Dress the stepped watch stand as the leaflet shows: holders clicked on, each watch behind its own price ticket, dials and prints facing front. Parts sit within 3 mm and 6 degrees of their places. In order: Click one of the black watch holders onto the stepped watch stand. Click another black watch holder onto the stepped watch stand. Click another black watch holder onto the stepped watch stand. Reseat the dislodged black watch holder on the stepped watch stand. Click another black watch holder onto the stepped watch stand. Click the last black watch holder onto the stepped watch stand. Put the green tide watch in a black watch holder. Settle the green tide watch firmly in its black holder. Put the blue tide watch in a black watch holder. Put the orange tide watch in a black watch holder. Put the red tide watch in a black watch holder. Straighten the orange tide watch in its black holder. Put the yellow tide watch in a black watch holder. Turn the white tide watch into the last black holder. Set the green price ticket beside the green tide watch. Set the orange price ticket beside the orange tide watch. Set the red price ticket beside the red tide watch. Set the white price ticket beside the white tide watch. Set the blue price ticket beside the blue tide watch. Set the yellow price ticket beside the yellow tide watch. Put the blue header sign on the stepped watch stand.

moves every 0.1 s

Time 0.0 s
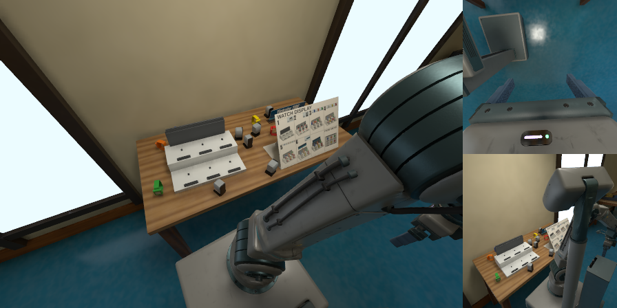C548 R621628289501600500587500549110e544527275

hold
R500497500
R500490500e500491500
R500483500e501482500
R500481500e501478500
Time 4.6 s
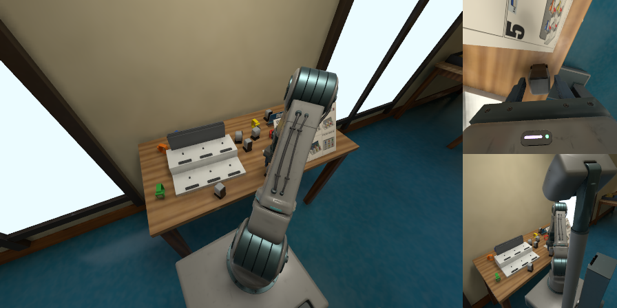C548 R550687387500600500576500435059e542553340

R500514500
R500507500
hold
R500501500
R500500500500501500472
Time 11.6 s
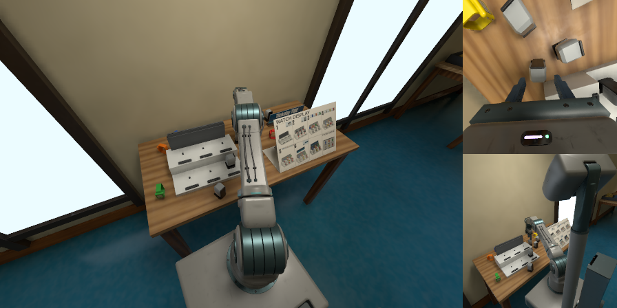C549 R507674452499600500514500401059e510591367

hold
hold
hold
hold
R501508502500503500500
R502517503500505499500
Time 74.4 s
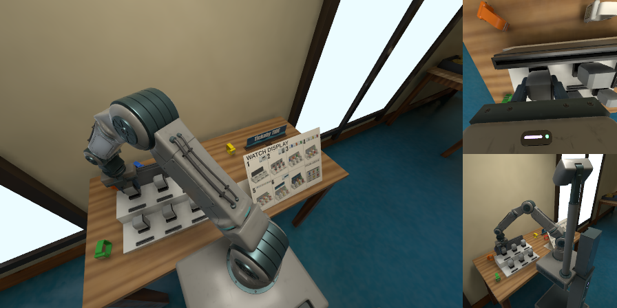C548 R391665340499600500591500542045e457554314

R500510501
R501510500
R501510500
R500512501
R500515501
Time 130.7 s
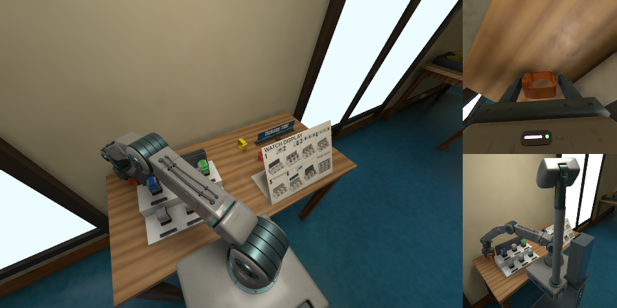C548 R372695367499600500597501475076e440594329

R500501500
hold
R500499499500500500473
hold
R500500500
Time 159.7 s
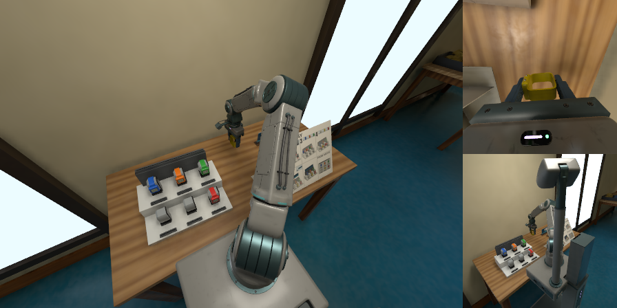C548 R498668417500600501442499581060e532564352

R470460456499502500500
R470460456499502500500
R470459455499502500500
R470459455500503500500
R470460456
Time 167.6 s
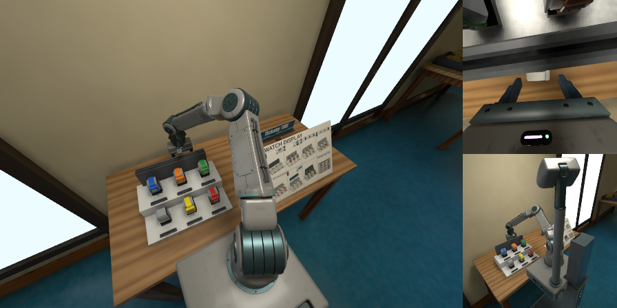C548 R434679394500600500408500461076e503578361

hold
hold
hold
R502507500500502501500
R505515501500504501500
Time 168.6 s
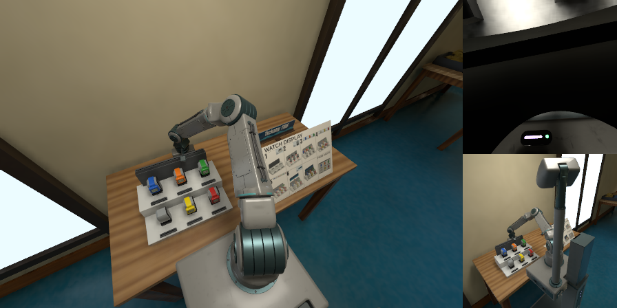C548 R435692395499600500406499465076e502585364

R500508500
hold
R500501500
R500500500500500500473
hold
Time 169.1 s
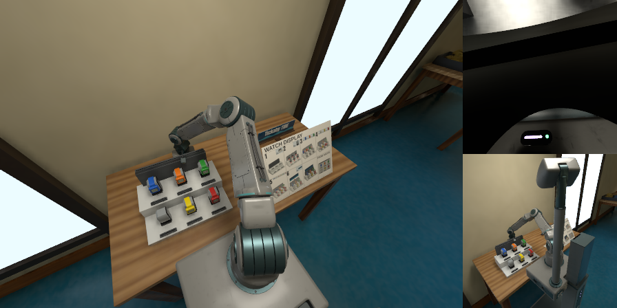C548 R435695395499600500406500465061e501586364

hold
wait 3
R499494499500501500500
R498486499500502500500
R495471498500505500500e503486495
R491459497500509500500
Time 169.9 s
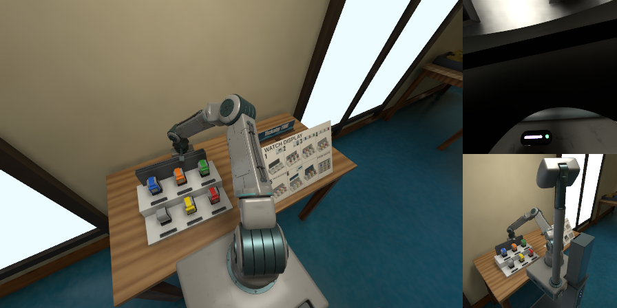C548 R434689394500600500405500468060e502583363

R485447495500514500500
R479444493500518500500
R473449491500524500500
R468458489499529500500
R462468487499535500500
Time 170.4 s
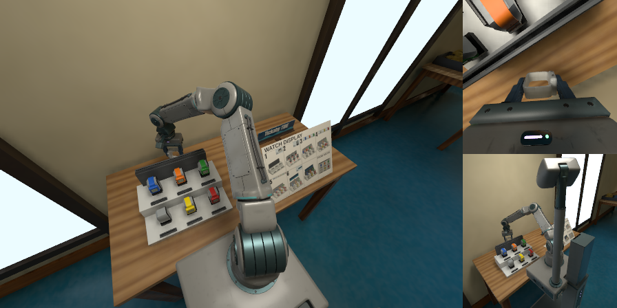C548 R423664390499600500400499504060e496569355

R459475486500540500500
R458479484500542500500
R460479484500542500500
R462479483500542500500e469497484
R465479482500542500500e472497484
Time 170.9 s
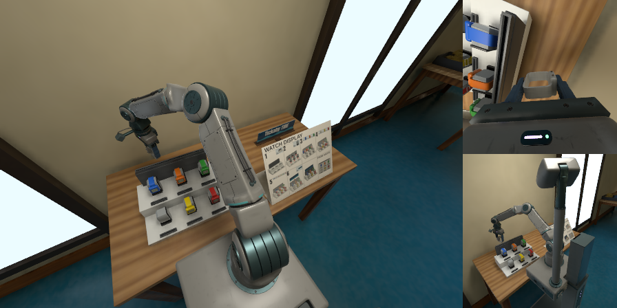C548 R405653383499600500423499563060e479566346

R469479481500542500500e474495482
R472479481500542500500e476494481
R475479479500543500500e479494481
R478481478500543500500
R483483477500542500500
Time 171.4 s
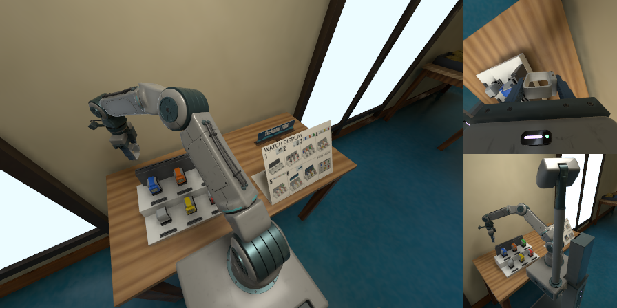C548 R390643372499600500487500599060e468563336

R486487476500542500500
R491491475500543500500
R494494474500543500500
R499494473500542500500
R503495472499542500500
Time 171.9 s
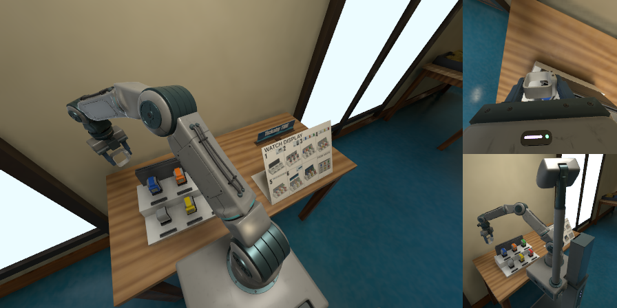C548 R384637359499600500558500582060e464556326

R507497470499543500500
R510500469500543500500
R513505468500542500500
R516511467500542500500e508482479
R519519466500542500500
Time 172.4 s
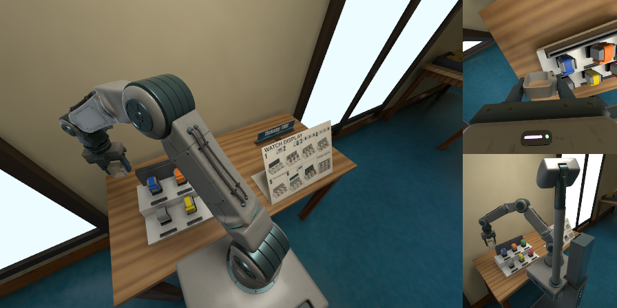C548 R390639342499600500599501513060e467546314

R522523465500543500500
R525525464499543500500
R527526464499542500500
R528528465500541500500
R527532465500539500500
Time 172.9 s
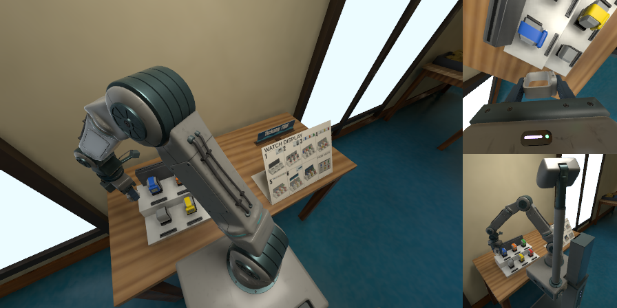C548 R403652324499600500582501442060e469539302

R524538468500535500500
R521543474500530499500
R516542481500522499500
R511536487500515500500
R506524493
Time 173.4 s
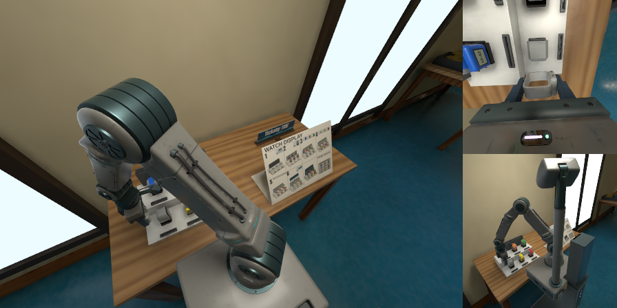C548 R413672312500600500547500412060e462542296

R503513497500503500500
R501505500
hold
hold
hold
hold
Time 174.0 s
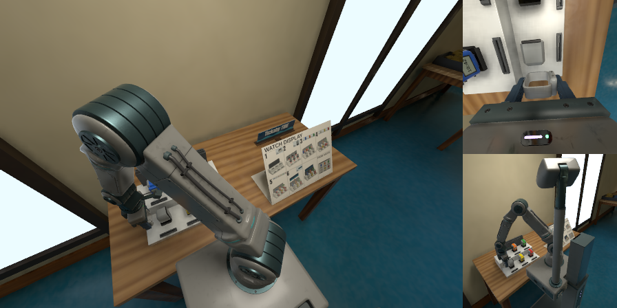C548 R413676312500600500544500410060e460544296

R498507501
R498515503499500501500
R500519503
R503517503
R508512503
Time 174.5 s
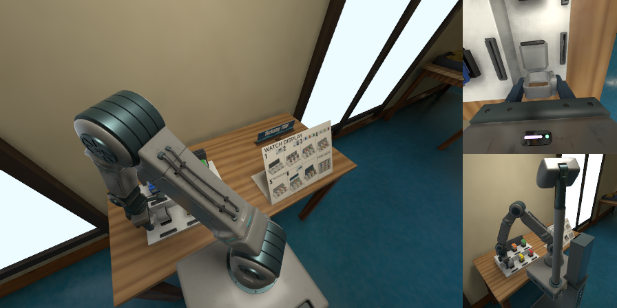C548 R413683313499600499544500410060e456548299

R510507504
R513503506
R513501506
R513499506
R513499506
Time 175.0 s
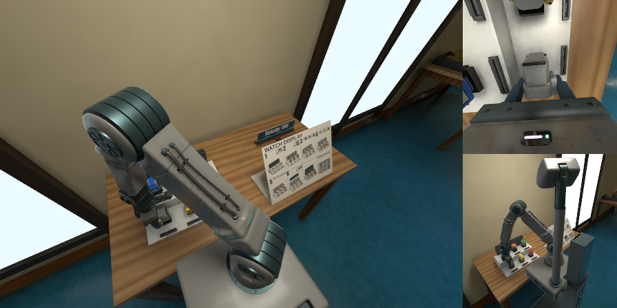C548 R420684316499600499544500410060e458547302

R513500506
R512500506
R511500505
R508500503
R504500501
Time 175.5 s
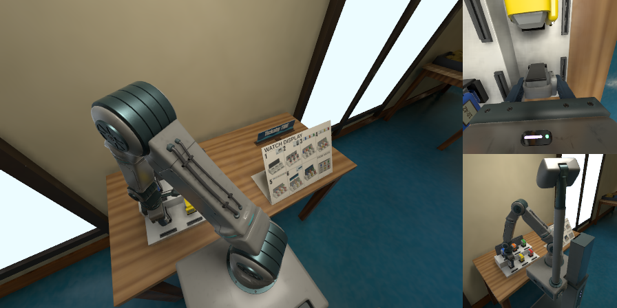C548 R425684318499600499544500410060e460546304

hold
hold
R500500500500500500510
R500500500500500500506
hold
hold
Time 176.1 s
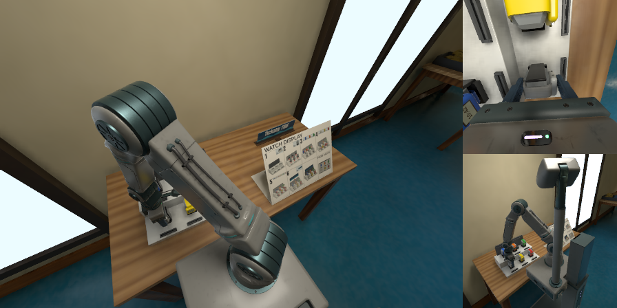C548 R425684318499600499544500410066e460546304

hold
hold
R500495500
R500490500e508493499
R501480500e515488496
R501471500e520483492
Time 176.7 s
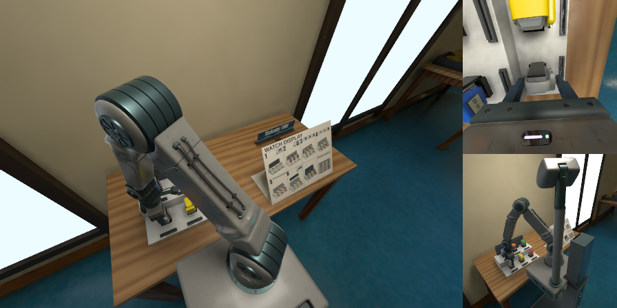C548 R425679318499600499544500410066e464544303

R500467500e523482489
R500469500e521484490
R500478501e515489492
R500486500e509494495
Re504498498
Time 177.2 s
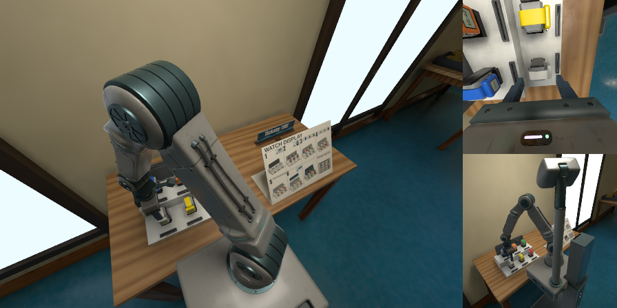C548 R425667318499600499544500410066e472537299

R500498500
hold
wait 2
B497500506
B493500516
B487500529
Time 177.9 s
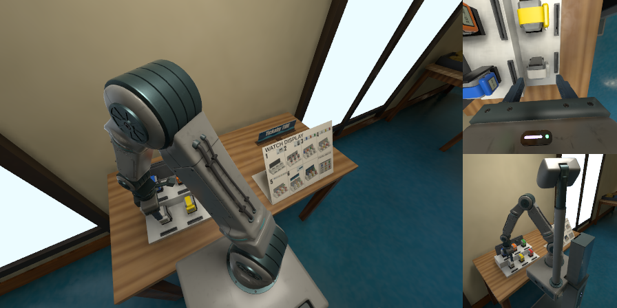C549 R425667318499600499544500410066e473537298

R500500498 B482499541
B478499551
B474499560
R500499499 B470498566
R500499499 B467498574
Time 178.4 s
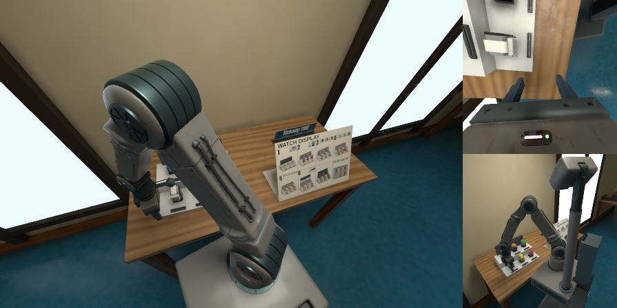C549 R425667318499600499544500410066e473537298

B465498579
B464497581
B464497583
B464497583
R500500500 B465497578
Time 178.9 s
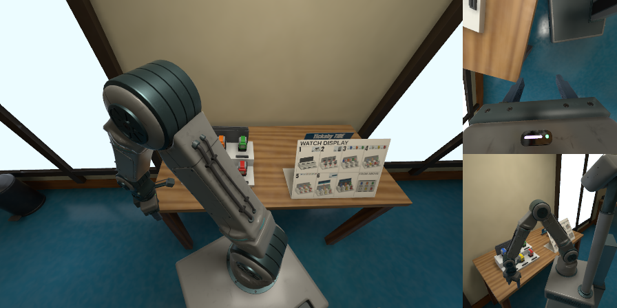C548 R425667318499600499544500410066e473537299

B467498574
B470498568
B473498561
B477498553
B482499541
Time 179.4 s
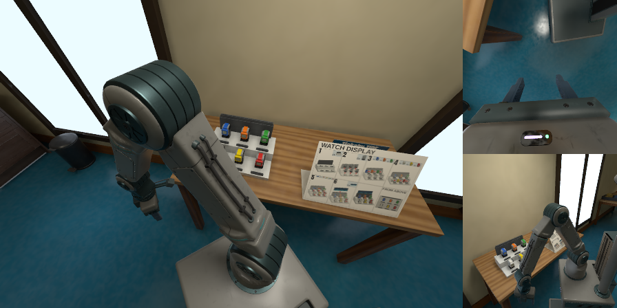C548 R424667318499600500544500410066e473537299

R501500502 B487499529
B492499518
B496499507
R500500501 B493499493
B484500477
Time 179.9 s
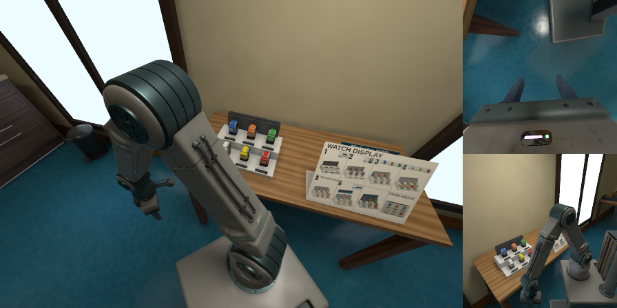C549 R425667318499600499544500410066e473536298

B472500459
R502499499 B462501443
B454502431
R501500501 B449504420
B445505415
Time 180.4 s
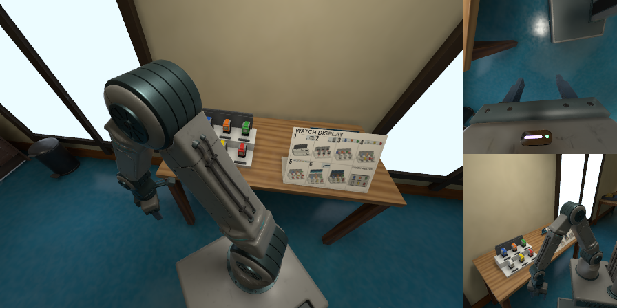C548 R425667319499600499544500410066e473537299

B444505415
B446505421
B450504427
B457504437
B465503450
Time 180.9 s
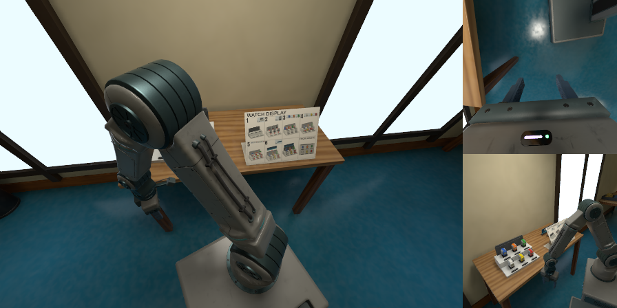C548 R425667319499600499544500410066e473537299

R499500500 B475502464
B486502482
R499500499 B498501494
B510501496
B522501490
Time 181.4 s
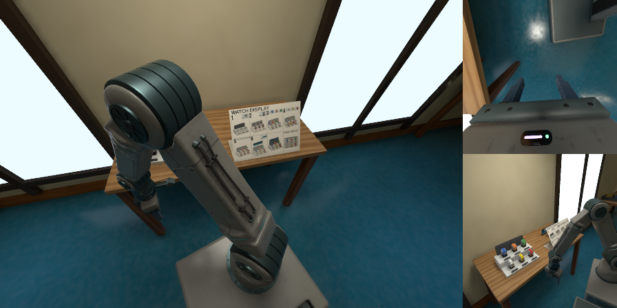C548 R425667319499600500544500410066e473536299

B533501480
B543500470
B552499463
B560499460
B566498458
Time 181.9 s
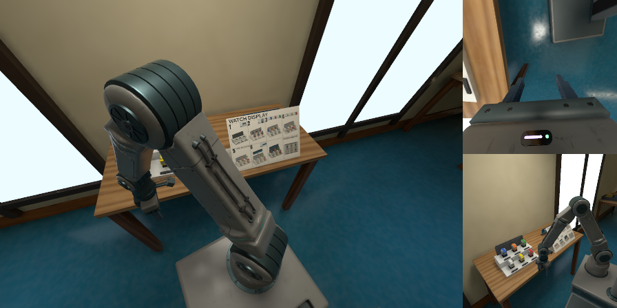C548 R425667319499600500544500410066e473536299

R500500501 B570498455
B572497453
B572497455
B569497455
B565497459
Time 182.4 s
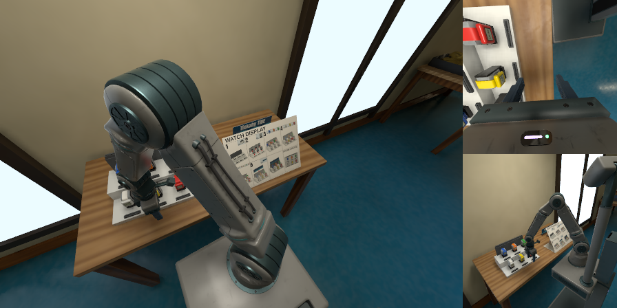C549 R425667319499600499544500410066e473536298

B559497463
B551498469
B542498476
B532499482
R500500498 B521499488
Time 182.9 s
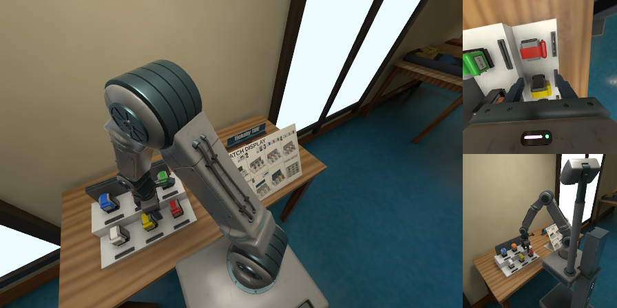C549 R425667319499600499544500410066e473536300

hold
hold
hold
hold
hold
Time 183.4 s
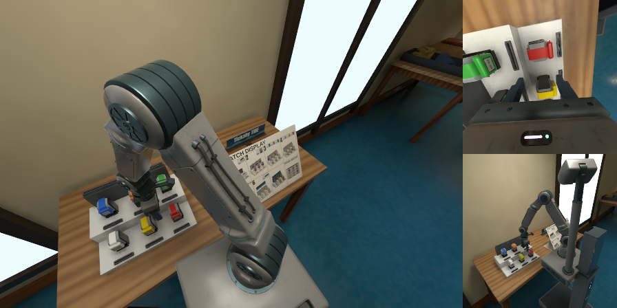C548 R425667318499600499544500410066e473537299

hold
hold
R503497504 B500500500
R506492510
R513484519500499500500
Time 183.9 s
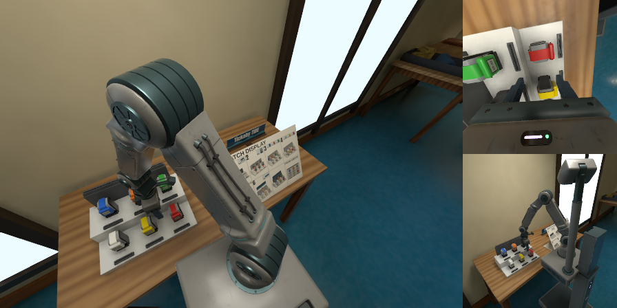C548 R426666320499600499544500410066e474536299

R518478529
R525476539500499500500
R530479546500499500460
R534490550500498500460
R536501551500498499473
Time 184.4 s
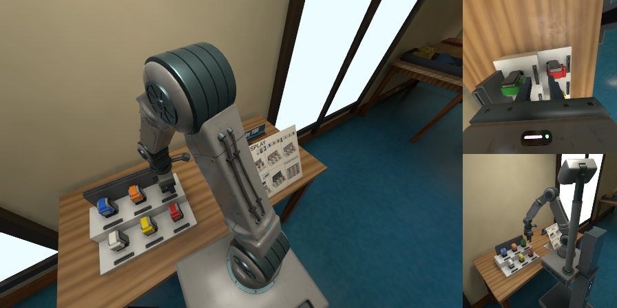C548 R438656340498600500547500412026e485532303

R539510551500498499500
R540514550
R542517549501498500500
R543517547
R545517546501498500500
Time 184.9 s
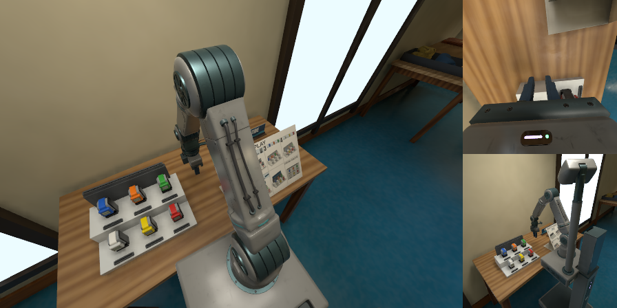C548 R458663366499600500549500413022e490537318

R548517544500498500500e519514533
R550517541500498500500e522515532
R551517539500498500500e524515530
R552516537501498499500e524516528
R554516535501498499500
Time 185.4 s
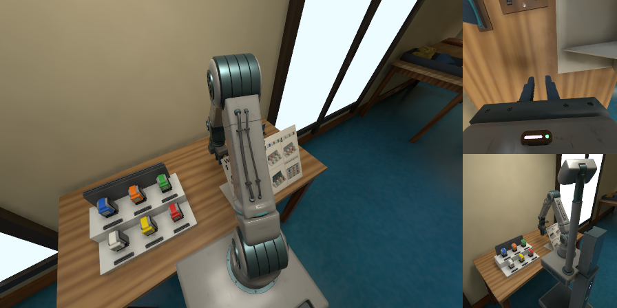C548 R483671388499600500553500415022e500545334

R555517533501498500500
R556517532
R557516531500498500500
R556515529
R550514524501498499500
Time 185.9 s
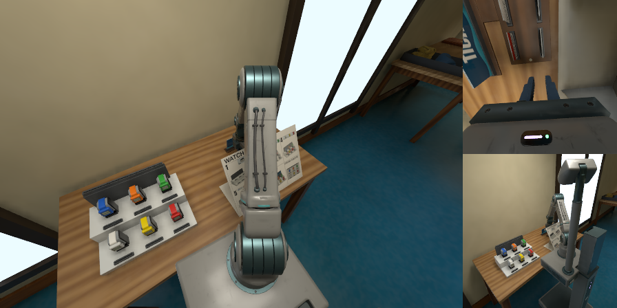C548 R512680404499600500555500417022e515555346

R541512520
R527508513
R516504508500500500500
R507501503
hold
